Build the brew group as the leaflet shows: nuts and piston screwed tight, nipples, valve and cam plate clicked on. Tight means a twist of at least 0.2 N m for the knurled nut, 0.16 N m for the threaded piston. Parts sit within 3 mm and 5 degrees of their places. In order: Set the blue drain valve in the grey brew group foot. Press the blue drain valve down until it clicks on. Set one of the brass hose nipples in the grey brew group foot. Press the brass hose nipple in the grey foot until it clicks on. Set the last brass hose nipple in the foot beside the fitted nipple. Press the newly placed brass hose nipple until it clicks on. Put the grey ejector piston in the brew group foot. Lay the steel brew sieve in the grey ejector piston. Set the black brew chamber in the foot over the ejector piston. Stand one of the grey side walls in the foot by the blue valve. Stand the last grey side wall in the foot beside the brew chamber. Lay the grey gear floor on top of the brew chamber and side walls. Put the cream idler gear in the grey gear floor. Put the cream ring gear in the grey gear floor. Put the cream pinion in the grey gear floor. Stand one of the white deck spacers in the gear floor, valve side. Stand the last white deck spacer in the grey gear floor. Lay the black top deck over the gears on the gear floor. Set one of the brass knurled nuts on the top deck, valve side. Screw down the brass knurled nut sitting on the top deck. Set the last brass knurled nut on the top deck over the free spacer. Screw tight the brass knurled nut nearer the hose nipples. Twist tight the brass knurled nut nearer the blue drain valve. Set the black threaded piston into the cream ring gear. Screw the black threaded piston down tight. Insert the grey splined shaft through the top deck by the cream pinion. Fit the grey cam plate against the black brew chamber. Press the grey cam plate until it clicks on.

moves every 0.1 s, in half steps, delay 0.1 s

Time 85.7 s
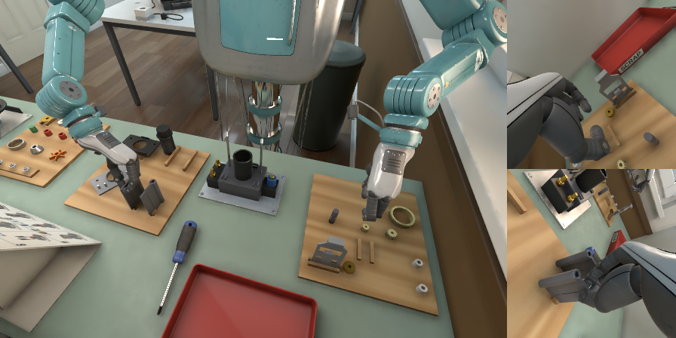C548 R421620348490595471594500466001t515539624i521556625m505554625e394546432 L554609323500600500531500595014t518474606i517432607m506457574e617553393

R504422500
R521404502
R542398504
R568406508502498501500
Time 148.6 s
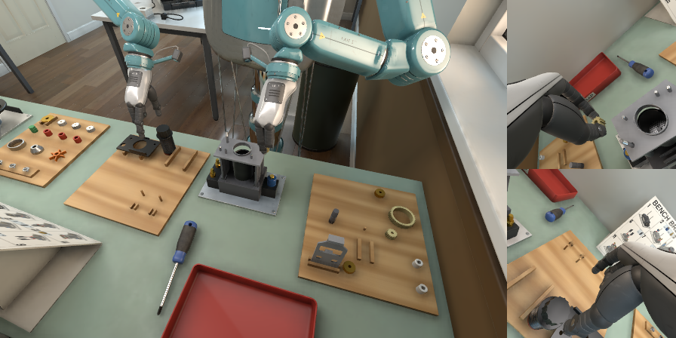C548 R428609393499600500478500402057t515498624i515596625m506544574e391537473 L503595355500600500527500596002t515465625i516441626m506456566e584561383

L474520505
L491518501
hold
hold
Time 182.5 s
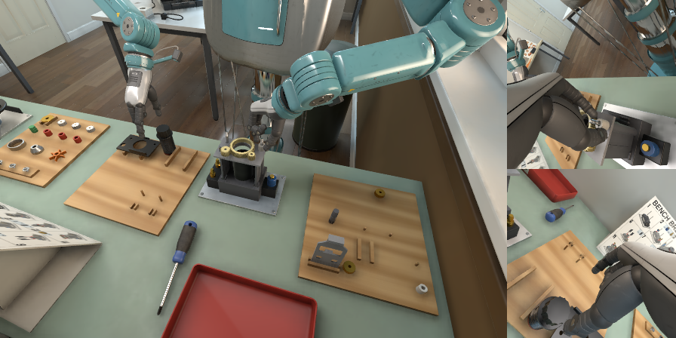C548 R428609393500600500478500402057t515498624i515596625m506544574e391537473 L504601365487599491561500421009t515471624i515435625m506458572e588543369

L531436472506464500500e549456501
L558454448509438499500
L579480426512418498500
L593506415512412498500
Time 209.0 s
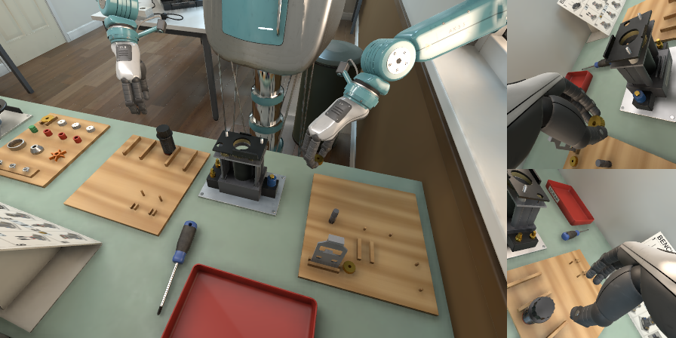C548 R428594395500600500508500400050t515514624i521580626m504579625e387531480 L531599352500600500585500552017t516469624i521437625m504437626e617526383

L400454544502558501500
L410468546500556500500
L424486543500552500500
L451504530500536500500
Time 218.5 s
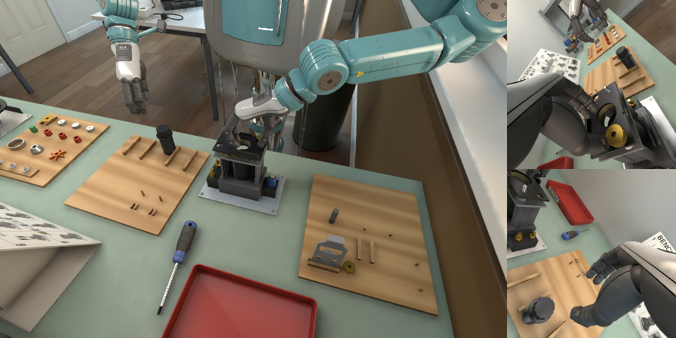C548 R428594395500600500508500400050t515514624i521580626m504579625e387531480 L495597361487599501599513496037t513480624i521428625m504428626e595542372

L499500539t503497500
L517502539
L531502524t505502501
L539504505t504505501
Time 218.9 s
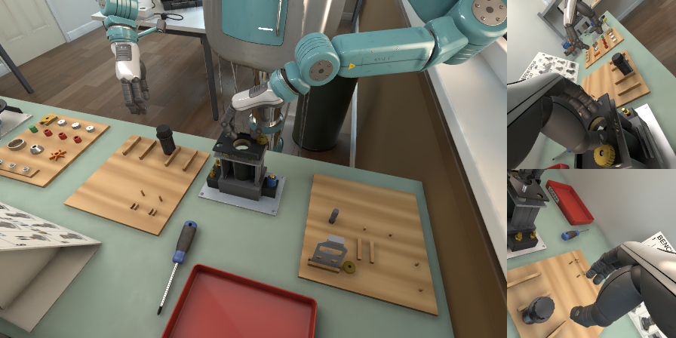C548 R428594395500600500508500400050t515514624i521580626m504579625e387531480 L495597368487599501599513495030t515473623i521428625m504428626e595544373

L535502484t501506501
L525504469t498508501
L508502460t496508501
L489500459t492506501
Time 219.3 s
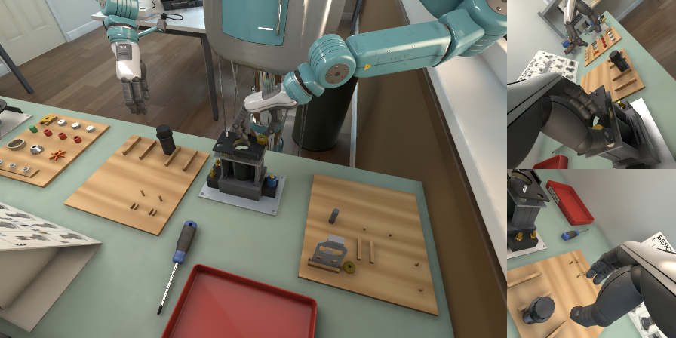C548 R428594395500600499508499400050t515514624i521580626m504579625e387531480 L501598366488599501599512496036t523479624i521428625m504428626e600541374

L469500475t491501500e469504485
L459500494t493496500
L465498516t497495500
L479500530t500495500
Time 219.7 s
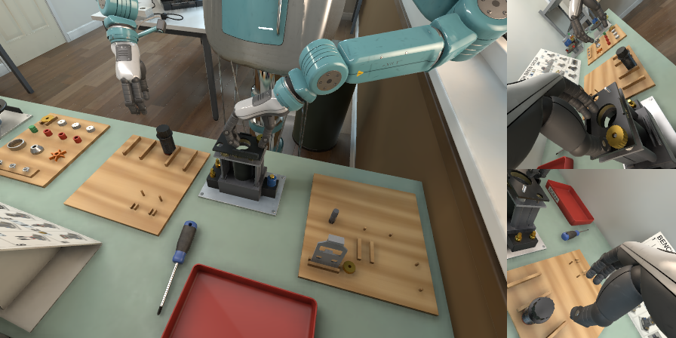C548 R428594395500600500508500400050t515514624i521580626m504579625e387531480 L494597361487599501599513496040t512483625i521428625m504428626e594541372

L498500536t502496500
L515502538t505497500
L534504527t506500500
L546504510t506504501
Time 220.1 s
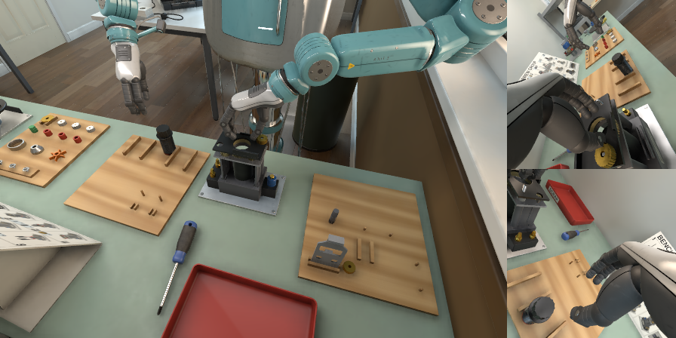C548 R428594395500600500508500400050t515514624i521580626m504579625e387531480 L494597368487599501599513495030t511473624i521428625m504428626e594543373

L545504484t504508501
L538502466499500497500t501511501
L524506467499500487500t497512501
L509508482499500476500t496507500
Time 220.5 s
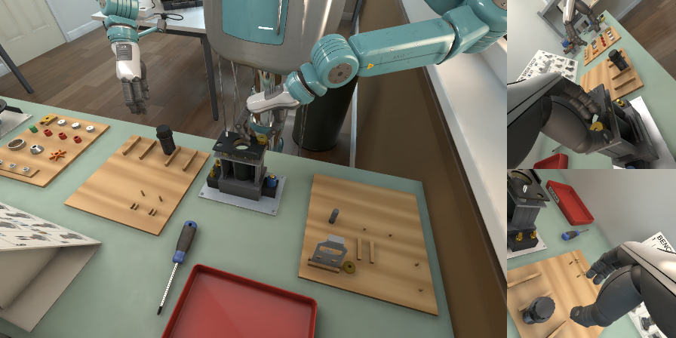C548 R428594395500600500508500400050t515514624i521580626m504579625e387531480 L502598365489599500599511495036t519479624i521428625m504428626e601539374

L503506497499500480500t497500500
Lt498497500
L503500499
Lt500497500i500502500m500504499
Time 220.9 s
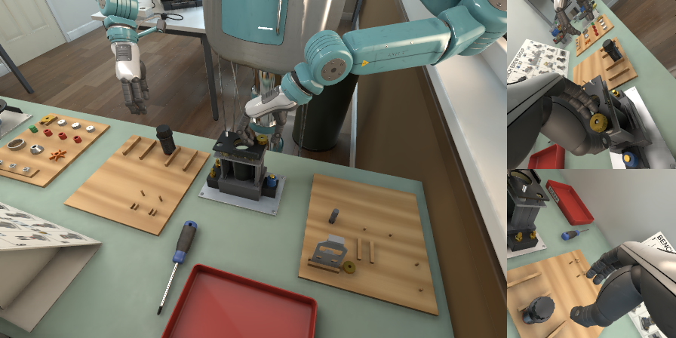C548 R428594395500600500508500400050t515514624i521580626m504579625e387531480 L504599364500600500600500495037t515480624i521428625m504428626e597539372

Lt500495500i500504500m500506499
hold
Lt500496500i500504500m500504500
L500500500t500496500i500504500m500504500
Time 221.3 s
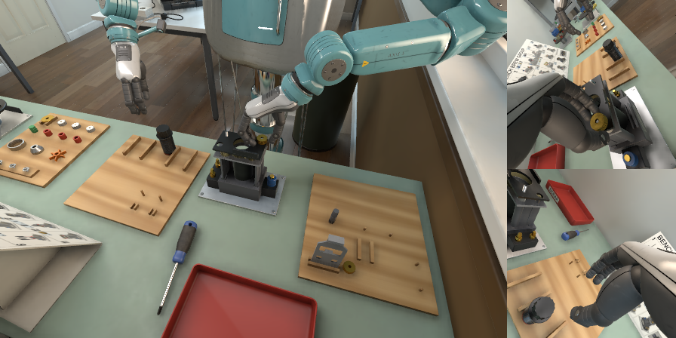C548 R428594395500600500508500400050t515514624i521580626m504579625e387531480 L504599364499600500600501495027t515475624i521432625m504433625e597539372

Lt500496500i500504500m500504500
Lt500496500i500504500m500504500
Lt500496500i500499500m500504500
Lt500501500i500499500m500504500
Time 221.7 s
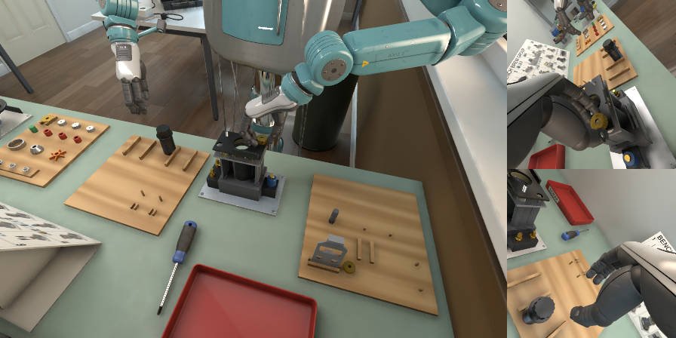C548 R428594395500600500508500400050t515514624i521580626m504579625e387531480 L504599364499600500600501495020t515472625i521435625m504438625e597539372

Lm500504500
Lm500504500
Lt500499500m500499500
Lt500490498i499505499m500501499
Lt501485496i499508498m500503498
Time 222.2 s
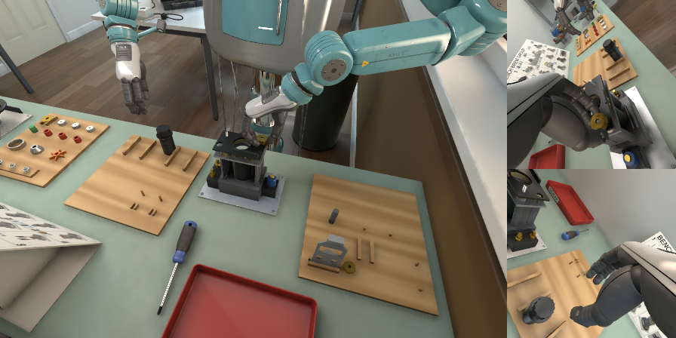C548 R428594395500600500508500400050t515514624i521580626m504579625e387531480 L503599364499600500600501495020t515473625i521434625m504441625e597539372

Lt501487497
Lt501486496i500509497m500504498
Lt502484495i500511497m500504498
Lt502482494i500512496m500504498
Lt502481494i499513496m500505498
L499500502500504500500t503477492i499515495m500506498
L499500502500530500500t504476491i499516494
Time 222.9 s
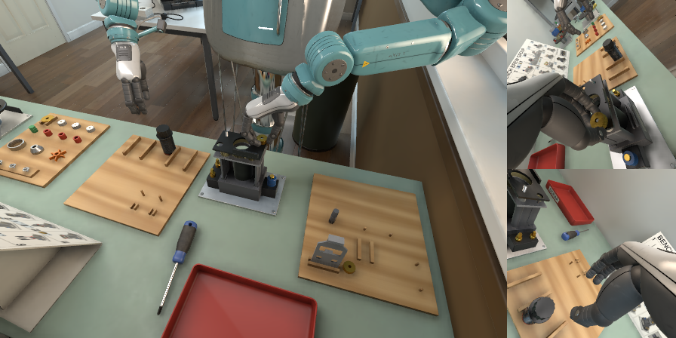C548 R428594395500600500508500400050t515514624i521580626m504579625e387531480 L504599364499600500600501495014t514469624i521435625m504444624e598539372

L498500504501558498500i499517494
L498500504500574500500t504475491i499518494m501505498
L498498506500576500500
L500498506500570500500
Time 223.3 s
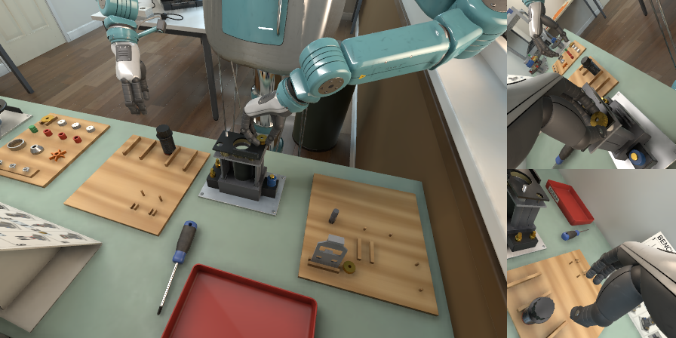C548 R428594394500600500508500400050t515514624i521580626m504579625e387531480 L503599363499600500589501455012t516467624i521435625m504446623e593539370

L499500508500562500500i499519493
L501500509501558498500
L501500507501558498500
L501500507501558498500
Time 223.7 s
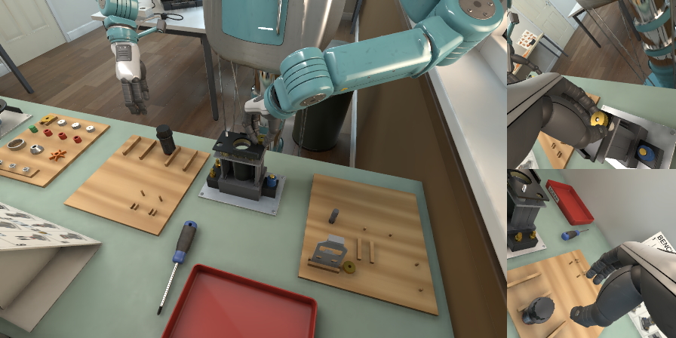C548 R428594394500600500508500400050t515514624i521580626m504579625e387531480 L503599364499600500561501421011t517467624i521435625m504446623e582541366

L503500508501558498500
L503500508499560497500t499476490m500501499
L505500509499560497500
L506500507499558497500e453490489
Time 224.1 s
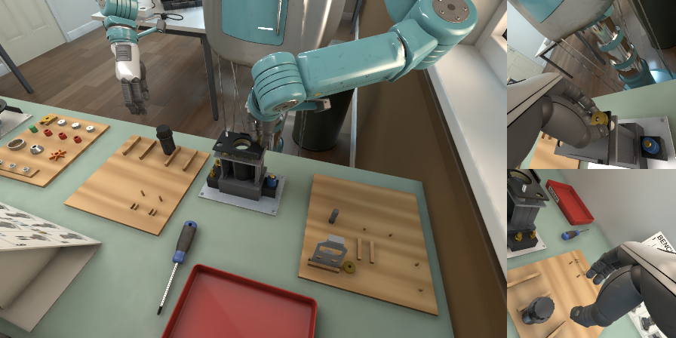C548 R428594394500600500508500400050t515514624i521580626m504579625e387531480 L502599364499600500523500403011t518467624i520435625m504447623e571541364

L506500507501558498500
L508498507501558498500t496476490m500499501
L509500506499556497500
L509500506499544497500
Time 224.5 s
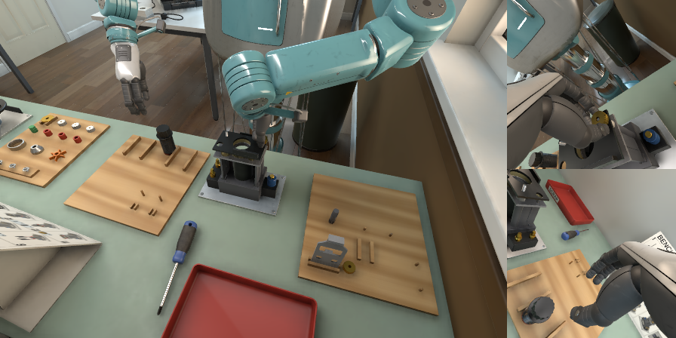C548 R428594394500600500508500400050t515514624i521580626m504579625e387531480 L502599364498600501478500403010t520467624i520435625m504448623e559539362

L509500504499530497500t494476490
R502500501 L509500504499522497500
L509500504499520497500
L509500504499520497500t493475490m500498501e491488496
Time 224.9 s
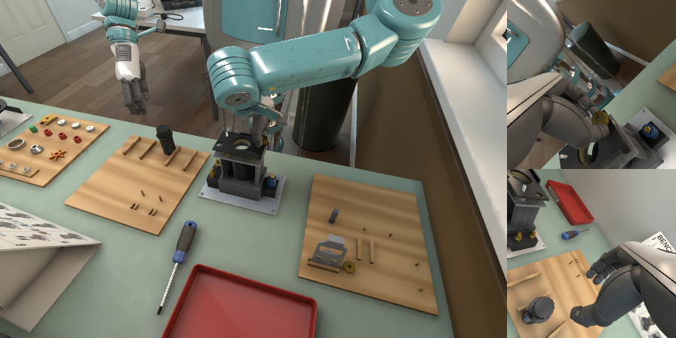C548 R428594394500600500508500400050t515514624i521580626m504579625e387531480 L502599365499600500462500407011t519468624i520435625m504448623e556539362

L510500502499522497500e489486495
L502500501500500500500
hold
Lt503479492i500521492m501506497
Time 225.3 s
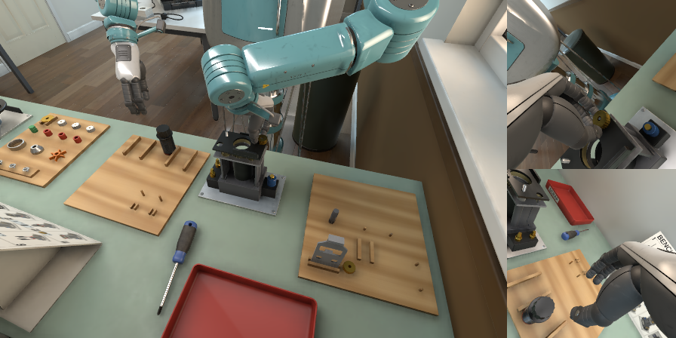C548 R428594395500600500508500400050t515514624i521580626m504579625e387531480 L502599366498600501457500410002t508459621i521438625m504447624e554537362

Lt510485495i500516495
hold
L501500498500500500500t510485494i499516494m500508497
Li498518494m500509497
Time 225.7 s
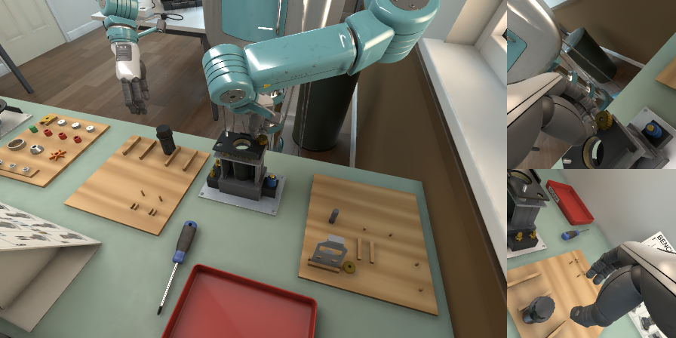C548 R428594395500600499508499400050t515514624i521580626m504579625e387531480 L501598366498600502457500410000t508455620i522439625m505446624e554538362

Lt509484493
Li498515494m500510496
L502502490i499514494m500512495
Lt506488495i499514494
Lt506490496m500511495
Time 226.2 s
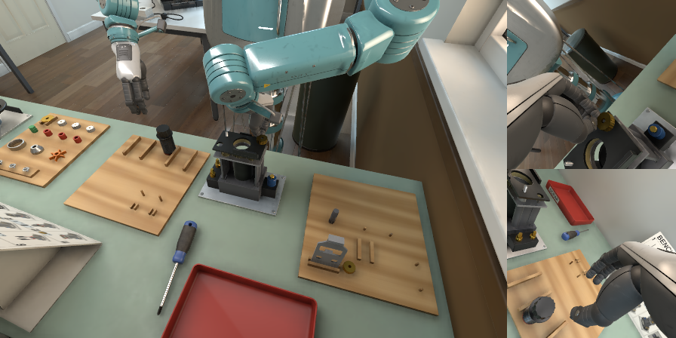C548 R428594395500600499508499400050t515514624i521580626m504579625e387531480 L502598367498600503457501410000t512450619i521444624m504445626e554538362

Lt505501500i499505497m500502497
Lt504518504i500491500m500489499
Lt503528505i500484501m500483500
Lt504531506i500484501m500485500
Lt505534506i500491501
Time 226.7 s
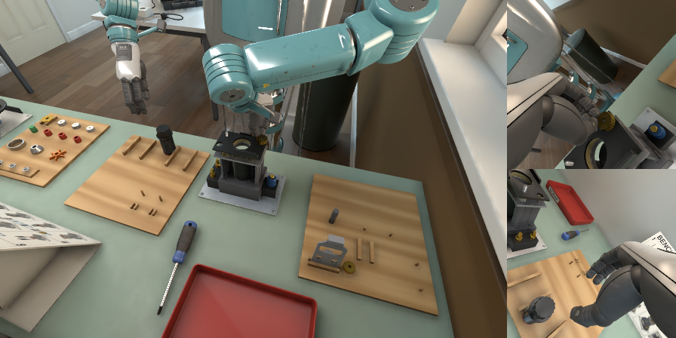C548 R428594395500600499508499400050t515514624i521580626m504579625e387531480 L501598367497600503457501410002t511454619i521437624m504436625e554538362

Lt506523502
Lt501504500
Lt499494500
hold
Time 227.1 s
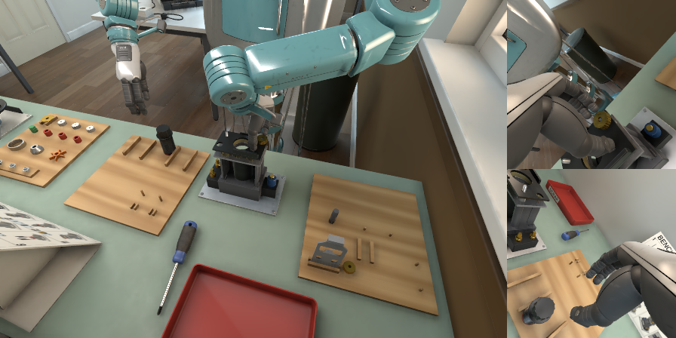C548 R428594395500600500508500400050t515514624i521580626m504579625e387531480 L502599366498600502457501410045t517488625i521427625m504428625e554538362

hold
hold
hold
L502498496498500499500
L503494493
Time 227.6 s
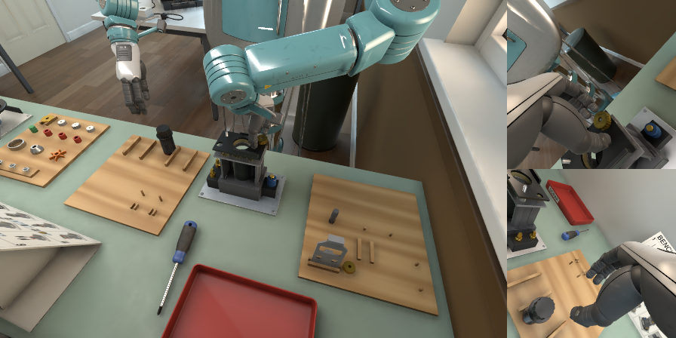C548 R428594395500600500508500400050t515514624i521580626m504579625e387531480 L502599366498600501457500410037t516479625i521427625m504428625e554538362

L502484494
L503470497500496500500
L509456489500476500500
L518448477501452498500
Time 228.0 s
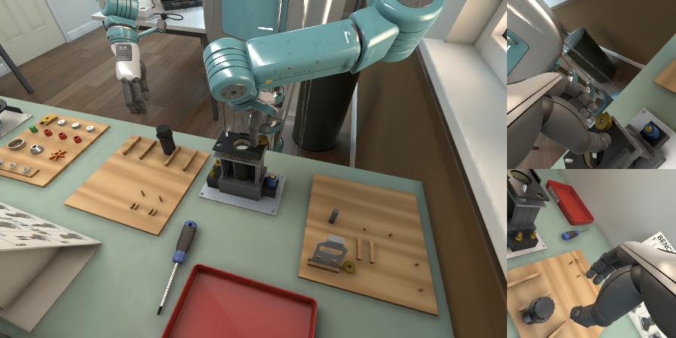C548 R428594395500600500508500400050t515514624i521580626m504579625e387531480 L502595365498600501458500409037t516479625i521427625m504428625e556536361

L531452461501428498500
L541460447500412500500e591478498
L549466438502404501500e600476504
L550472434502404501500e601478513
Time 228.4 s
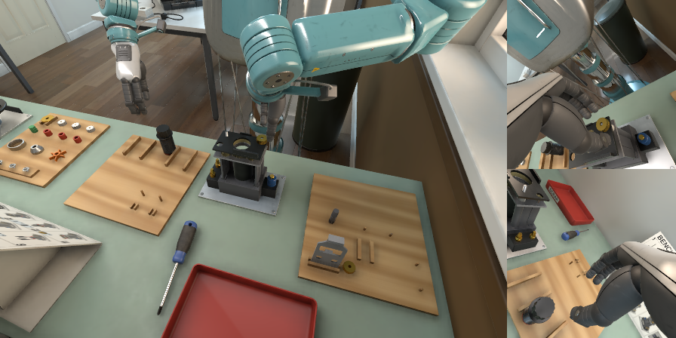C548 R428594395500600500508500400050t515514624i521580626m504579625e387531480 L508585357499600500506500400037t516479625i521427625m504428625e570532360

L551480432501404498500e595482521
L551486432501404498500e590480528
L554492431500404500500e588478533
L555496429500404500500e579478534
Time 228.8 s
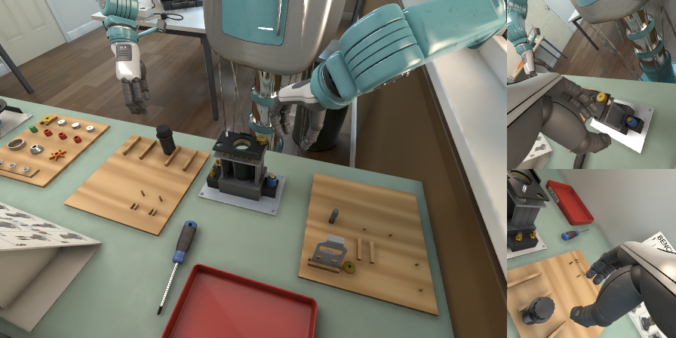C548 R428594395500600500508499400050t515514624i521580626m504579625e387531480 L519580343500600500570500429037t516479625i521427625m504428625e590528364

L555502429500402500500e570478535
L555508429500402500500e563478536
L554520431500404500500e550480531
L551530432498404499500
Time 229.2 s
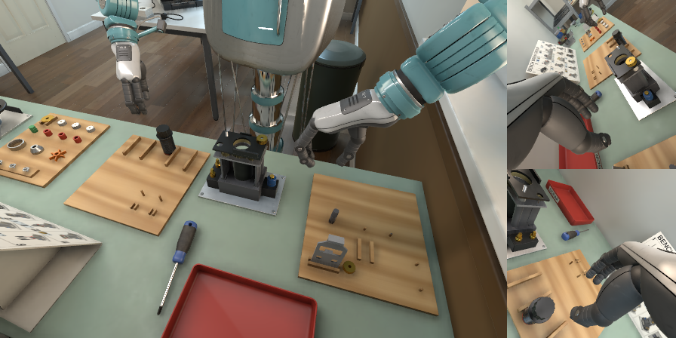C548 R428594395500600500508500400050t515514624i521580626m504579625e387531480 L531581328500600500600500493037t516479625i521427625m504428625e605523371

L550542434498404499500
L548554435497408501500
L546576441497412501500
L539594447498416499500
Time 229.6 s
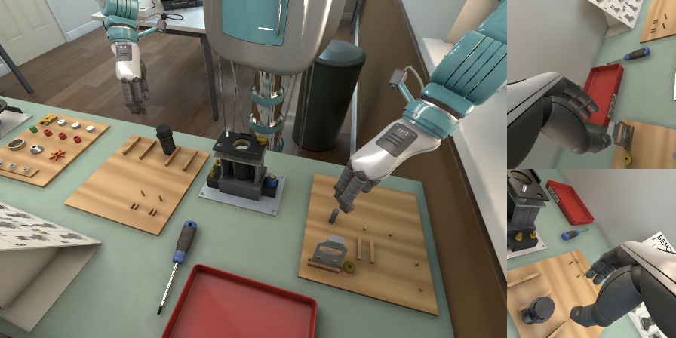C548 R428594395500600500508500400050t515514624i521580626m504579625e387531480 L542589313500600500581500559037t516479625i521427625m504428625e611522375

L530610458498426499500
L522618468498440499500
L515616480498460499500
L507606488498478499500
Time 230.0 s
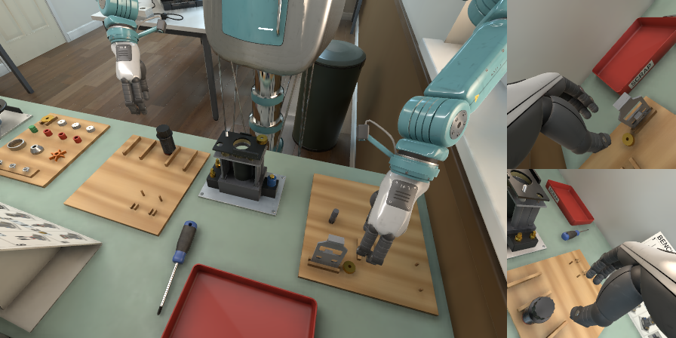C548 R428594395500600500508500400050t515514624i521580626m504579625e387531480 L549611304500600500539500592037t516479625i521427625m504428625e605532374

L504580495498490499500
L500552500
L500526500
L499510502501500498500
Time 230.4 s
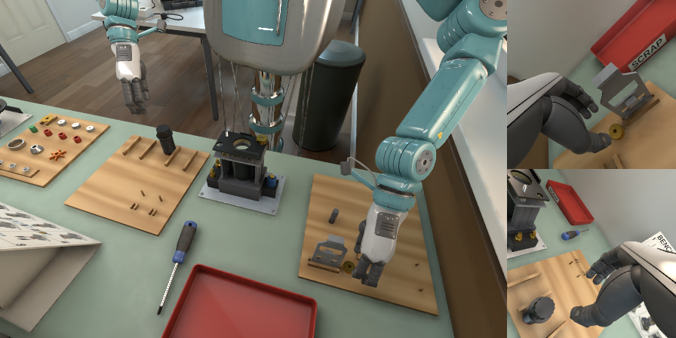C548 R428594395500600500508500400050t515514624i521580626m504579625e387531480 L550627302500600499530501596037t516479625i521427625m504428625e598542374

hold
hold
L497518503
L493536506502502501500
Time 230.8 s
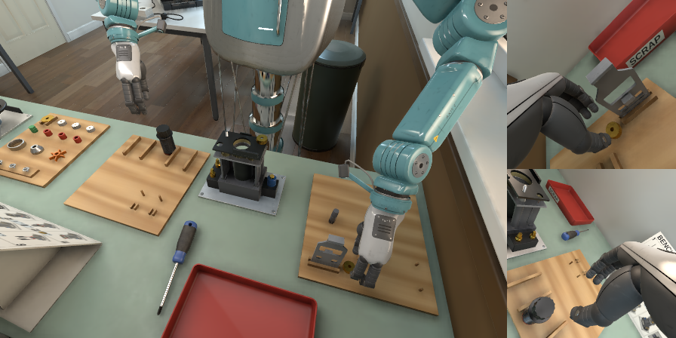C548 R428594395500600500508500400050t515514624i521580626m504579625e387531480 L550629302501600499530501596037t516479625i521427625m504428625e597543374

L493544508
L496540505
L497526503
hold
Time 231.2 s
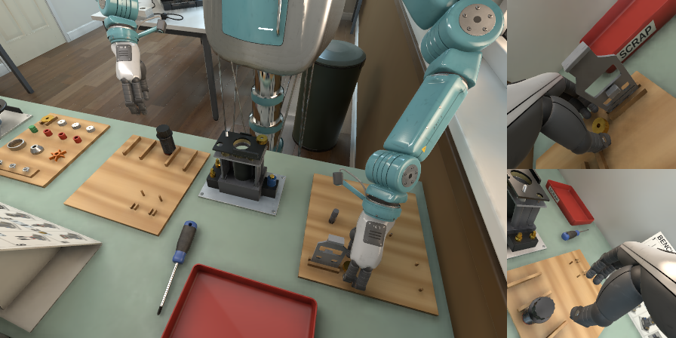C548 R428594395500600500508500400050t515514624i521580626m504579625e387531480 L549637304500600500530500595037t516479625i521427625m504428625e592547374

hold
Lt500497500i500503500m500503500
Lt500494500i500505500m500505500
Li500505500
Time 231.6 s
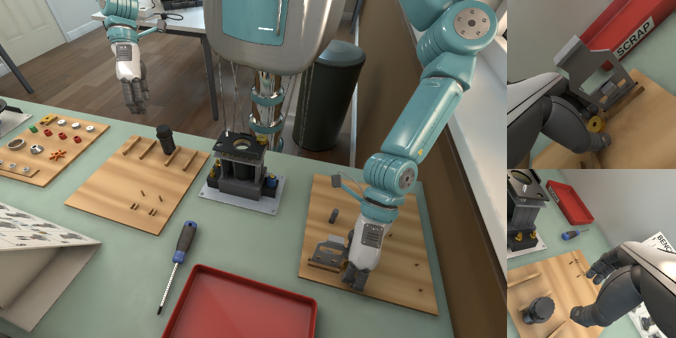C548 R428594395500600500508500400050t515514624i521580626m504579625e387531480 L549638304500600500530500595034t516478625i521429625m504429625e592548374

Lt499494500i500505500m500505500
Lt499495500i500505500m500505500
Lt500495500i500505500m500505500
Lt500495500i500505500m500505500
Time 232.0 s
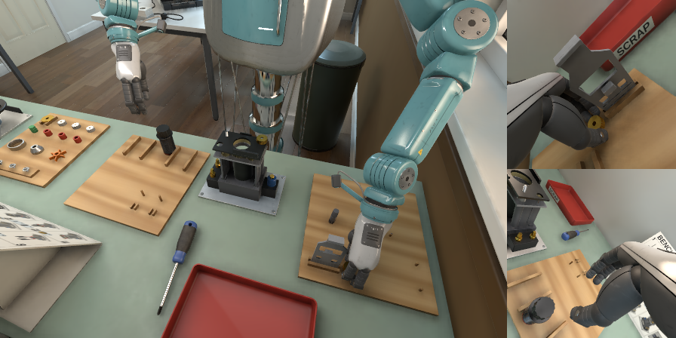C548 R428594395500600500508500400050t515514624i521580626m504579625e387531480 L549638304500600500530500595021t515471625i521435625m504435625e592548374

Lt500498500i500501500m500501500
Lt500494498i500502499m500501499
Lt501492497i500504498
Lm500502499
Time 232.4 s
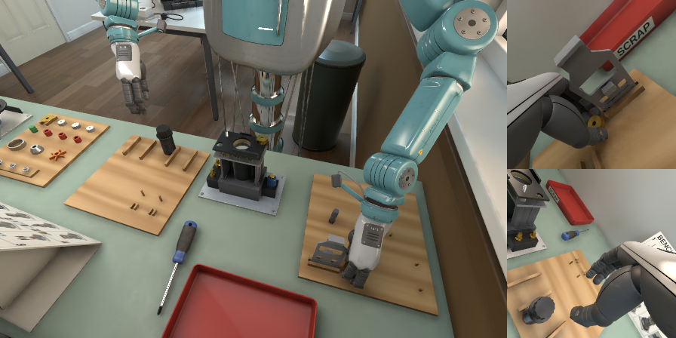C548 R428594395500600500508500400050t515514624i521580626m504579625e387531480 L549638304500600500530500595018t515470625i521437625m504436625e592548374

Lt501492498i500505499m500504499
L500500500t500496499i500503499
hold
Lt500495499
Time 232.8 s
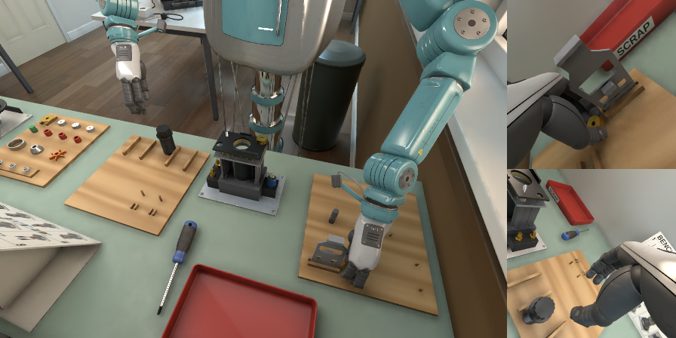C548 R428594395500600500508500400050t515514624i521580626m504579625e387531480 L549638304500600500530500595017t515469624i521438625m504437625e592548374

L500498500i500503500m501503499
L500486500
L501470498
L501442498e530462495
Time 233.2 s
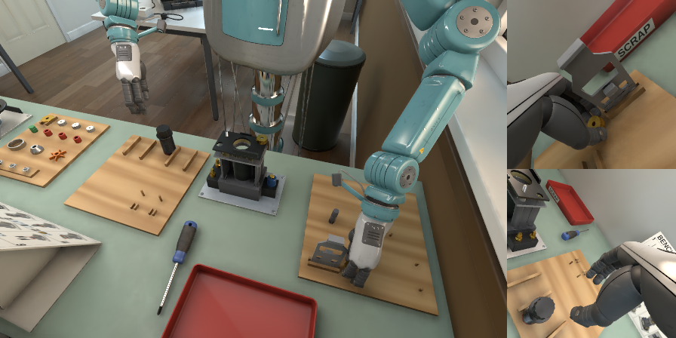C548 R428594395500600500508500400050t515514624i521580626m504579625e387531480 L549636304500600500530500595017t515470624i522438625m504437625e592547374

L500420500e539450494
L500406500e543446496
L496402505t501493499e541448499
L484398517500502500500i499503499e538448502
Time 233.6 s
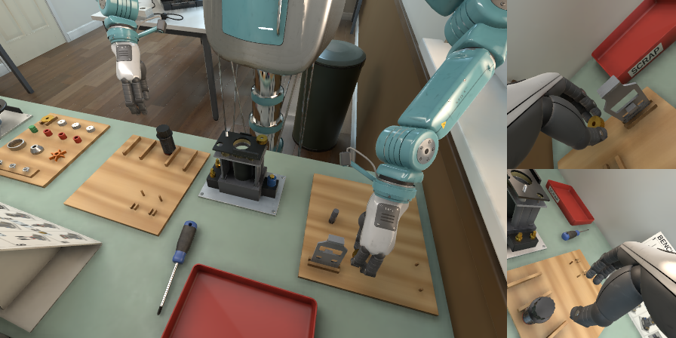C548 R428594395500600500508500400050t515514624i521580626m504579625e387531480 L549619304500600500530500595017t515470624i522438625m504437625e600538373

L468400532500506500500t501492498
L447414552502510501500
L431434569502512501500
L421452578500512500500i500504499m500504499
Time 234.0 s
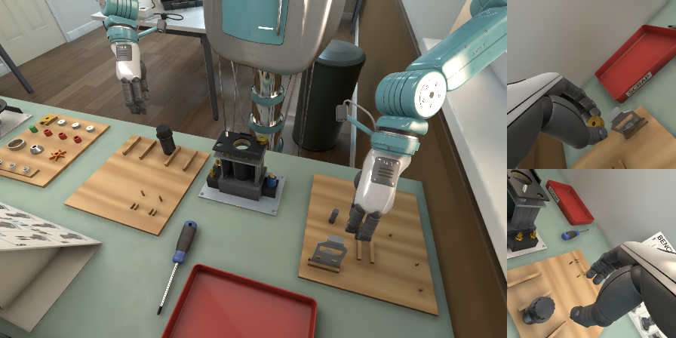C548 R428594395500600500508500400050t515514624i521580626m504579625e387531480 L538598314500600500536500593017t515469624i521438625m504437625e607528374

L418462581500512500500
L416472585502512501500
L415480586502512501500
L413484588502512501500e454526479
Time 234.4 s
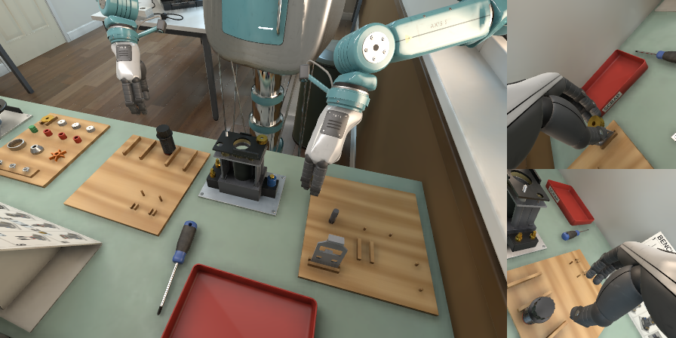C548 R428594395500600500508500400050t515514624i521580626m504579625e387531480 L523592330500600499543500590017t515469624i521438625m504437626e604530373

L413488588500512500500e444530477
L413490586500512500500e435536480
L413494588502512501500e426540485
L413496588502512501500e416542488
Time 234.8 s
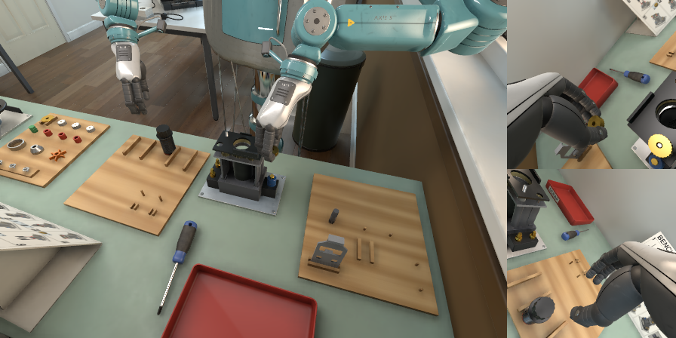C548 R428594395500600500508500400050t515514624i521580626m504579625e387531480 L505589348500600499551500586017t515469624i521438625m504437626e593537369

L415500586500512500500e411542492
L422506581500512500500e415538498
L431510569500512500500
L452512550500510500500
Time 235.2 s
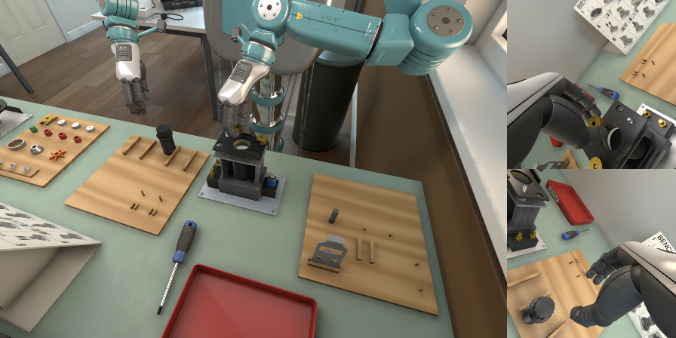C548 R428594395500600500508500400050t515514624i521580626m504579625e387531480 L487590366500600500558500581017t515469624i521438625m504437626e575546367

L473514530
L488510513
hold
hold
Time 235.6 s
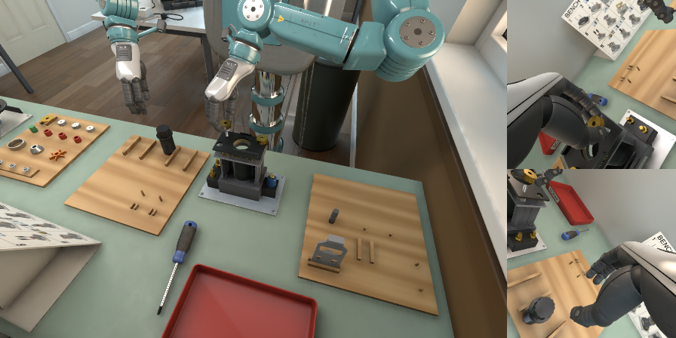C548 R428594395500600500508500400050t515514624i521580626m504579625e387531480 L482592372500600500561500579017t515469624i521438625m504437626e567550368

hold
L502508501
L502514501
L502518501
L502516501
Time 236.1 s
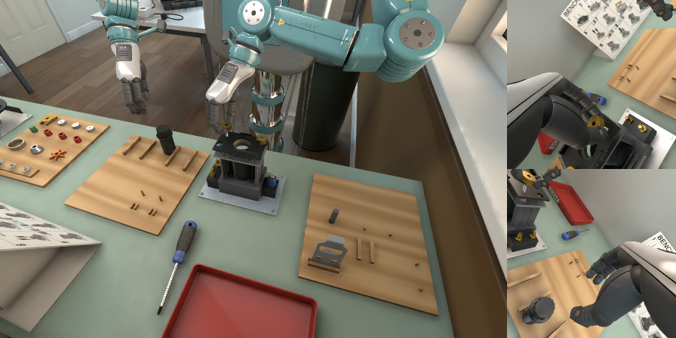C548 R428594395500600500508500400050t515514624i521580626m504579625e387531480 L482594372500600500561500579017t515469624i521438625m504437626e567550369

L502516501
L500516500
hold
Lt500495499i500503499m500504498
